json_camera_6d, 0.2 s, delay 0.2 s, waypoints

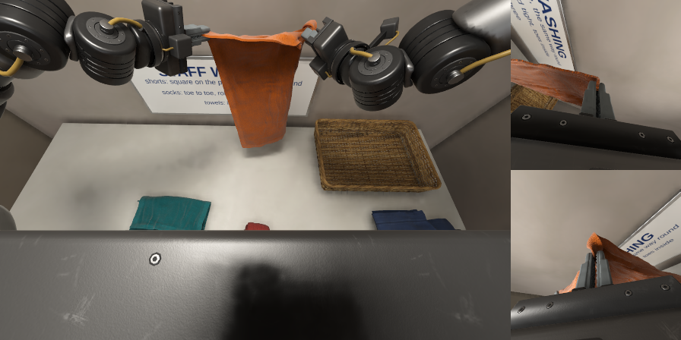R 120 -295 435, -35 -73 58, 66 25 71, 5. L -114 -300 429, 54 -57 62, 17 -65 -74, 3. Base. Head 0 63. Camera 818, 0 -45 -89
{"right": {"position": [0.120, -0.295, 0.435], "rotation": [0.665, -0.635, -0.392, 0.658, 0.249, 0.711], "gripper": 0.005}, "left": {"position": [-0.114, -0.300, 0.429], "rotation": [-0.826, -0.503, 0.252, 0.169, -0.649, -0.742], "gripper": 0.003}, "base": [0.000, 0.000, 0.000], "head": [0.000, 1.099]}

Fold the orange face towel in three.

{"right": {"position": [0.118, -0.296, 0.434], "rotation": [0.664, -0.637, -0.391, 0.658, 0.249, 0.711], "gripper": 0.004}, "left": {"position": [-0.116, -0.299, 0.429], "rotation": [-0.826, -0.505, 0.251, 0.171, -0.648, -0.742], "gripper": 0.000}, "base": [0.001, 0.000, 0.000], "head": [-0.002, 1.098]}
